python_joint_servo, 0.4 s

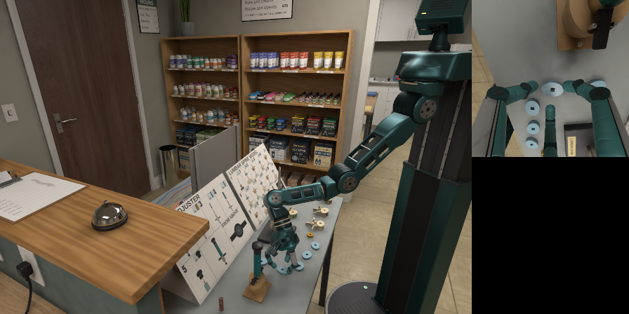R joints 7 39 48 39 -97 76, 565 9 40, 0 0 -100, 15 -99 0, 48, tips 0 -32 152, 28 16 153, -28 16 153. Torso joints 692. Base. Camera 966 709 780, -29 -88 -37, -95 32 -3
arm.servo_j([0.121, 0.675, 0.834, 0.672, -1.700, 1.319])
arm.gripper.move(0.048)
arm.move_thumb(0.000, -0.032, 0.152)
arm.move_index(0.028, 0.016, 0.153)
arm.move_middle(-0.028, 0.016, 0.153)
torso.move(0.692)
base.move(0.000, 0.000, 0.000)

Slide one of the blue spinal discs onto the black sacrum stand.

arm.servo_j([0.130, 0.710, 0.685, 0.664, -1.614, 1.240])
